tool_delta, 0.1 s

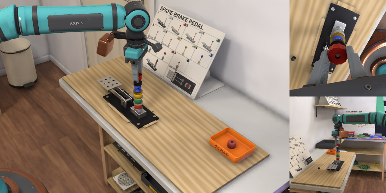R -33 687 1128, 0 100 0, -33 0 -94, 31. Camera 887, -1 57 82, 100 1 0

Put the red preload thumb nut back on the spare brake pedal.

R501501507500500500490
